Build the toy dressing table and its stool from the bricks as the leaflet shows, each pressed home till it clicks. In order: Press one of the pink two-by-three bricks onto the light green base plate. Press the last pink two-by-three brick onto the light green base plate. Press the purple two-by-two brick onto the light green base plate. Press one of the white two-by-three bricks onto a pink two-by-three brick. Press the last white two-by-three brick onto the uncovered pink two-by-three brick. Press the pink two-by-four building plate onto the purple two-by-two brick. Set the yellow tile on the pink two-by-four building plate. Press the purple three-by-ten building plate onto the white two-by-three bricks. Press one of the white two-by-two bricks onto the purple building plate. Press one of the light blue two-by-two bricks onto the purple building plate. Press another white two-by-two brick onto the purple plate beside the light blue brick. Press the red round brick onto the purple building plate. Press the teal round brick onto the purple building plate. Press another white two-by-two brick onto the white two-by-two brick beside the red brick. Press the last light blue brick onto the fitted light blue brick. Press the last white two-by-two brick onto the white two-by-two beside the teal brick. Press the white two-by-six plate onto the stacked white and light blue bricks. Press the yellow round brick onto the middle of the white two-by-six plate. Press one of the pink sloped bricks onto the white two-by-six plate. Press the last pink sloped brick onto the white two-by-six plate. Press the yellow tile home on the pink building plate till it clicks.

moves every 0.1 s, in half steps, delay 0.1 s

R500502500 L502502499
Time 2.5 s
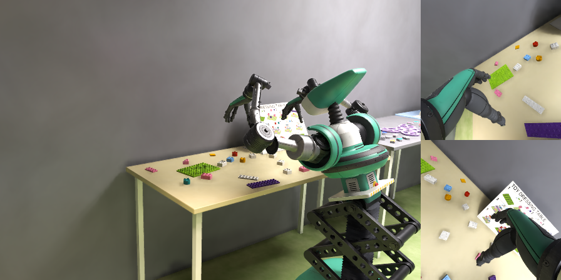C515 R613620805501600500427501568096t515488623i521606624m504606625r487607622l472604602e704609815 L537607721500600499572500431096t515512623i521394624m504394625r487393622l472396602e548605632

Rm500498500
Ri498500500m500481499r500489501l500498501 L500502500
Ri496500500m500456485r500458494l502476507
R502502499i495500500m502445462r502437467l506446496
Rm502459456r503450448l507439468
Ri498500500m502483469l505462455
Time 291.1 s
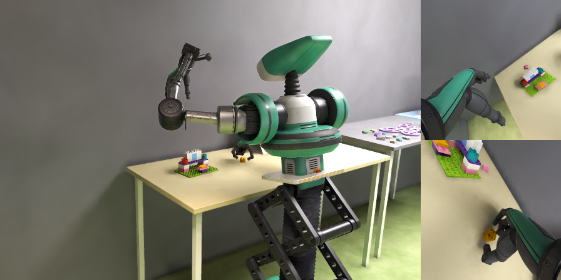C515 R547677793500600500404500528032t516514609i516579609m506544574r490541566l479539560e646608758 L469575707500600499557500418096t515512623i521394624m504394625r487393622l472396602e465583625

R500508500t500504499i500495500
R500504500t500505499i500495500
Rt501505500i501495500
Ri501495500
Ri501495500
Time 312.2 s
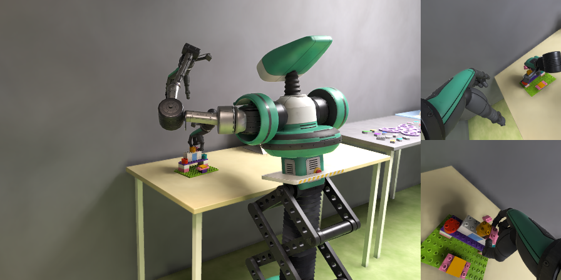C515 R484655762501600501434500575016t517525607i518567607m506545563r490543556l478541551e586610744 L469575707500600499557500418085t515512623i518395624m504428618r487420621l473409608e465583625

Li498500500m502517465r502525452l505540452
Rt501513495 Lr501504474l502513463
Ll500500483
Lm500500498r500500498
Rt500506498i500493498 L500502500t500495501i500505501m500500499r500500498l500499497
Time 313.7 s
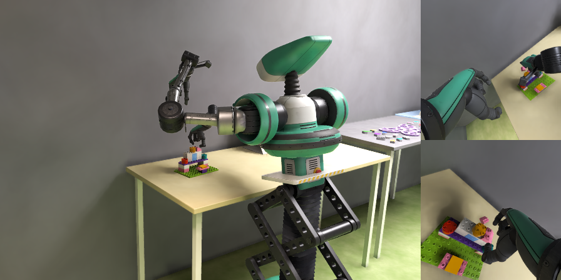C515 R486649762501600501434500575031t516515607i516578608m506544569r490541562l478540555e587607746 L469585717500600499552499415042t516492623i516415623m506456574r490459566l479461559e465586628

R591494510r500500502 L505588586501514502500t500502499i500498499m501500500r500501500l500499500
R603510512r500500502 L505588586501514502500t500501501i500499500m501500500
R608518512l501500502e605508537 L504588587503514501500t500497500i500503500m500500499r500500499l501500499
R608520512r500500501 L503588585503514501500t500502498i500498499m499500501r500500501l501500500
R608522512r500499501 L503588585503514501500t499502497r500500501e515520552
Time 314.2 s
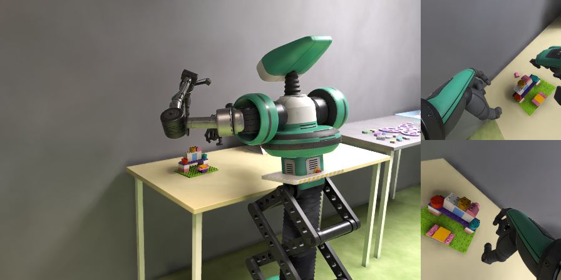C515 R506648764500600501434499575031t516515607i516578608m506544574r490541565l478540558e607610756 L470604736500600499542499409041t515492623i515415622m507456573r490460565l479461559e467594639

R605522511498500501500l500499501 L503588585501514502500t498503498m500500501r500500501l500500501
R606522513 L504586587501514502500t498501499
R598522511 L504588587501514502500
R582518508 L504586587503514501500
R560514506 L502588583503514501500
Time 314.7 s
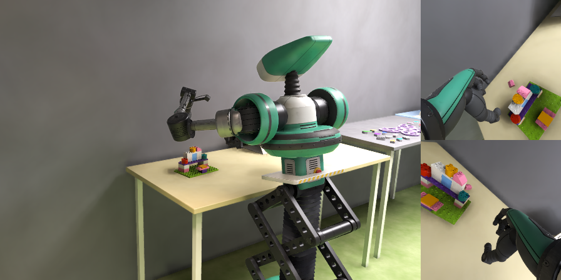C515 R534653768499600501434499576031t516515607i516578608m506544574r490540566l478539559e634612758 L471628760500600499529499404044t514494621i515412621m506456574r490460566l479461559e472601654

R538508505 L501592579503514501500t502500500
R520506502 L502598572503514501500
L501604563503514501500t501500500
L500604547501512502500
L499594529501510502500
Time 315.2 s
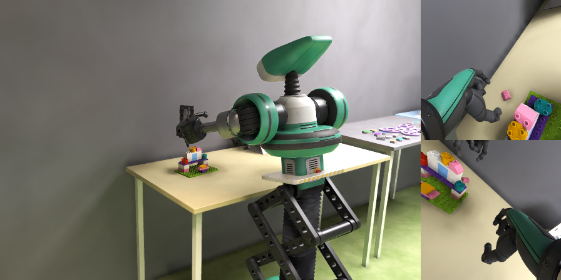C515 R542654768500600500434500575031t516515607i516578608m506544574r490540566l478539559e644611757 L471649777500600500518499402044t515494621i515412621m506456574r490460566l479461559e483608670

L499578514503508501500
L499556505
L499536503
L498520501500500500500
L498510501
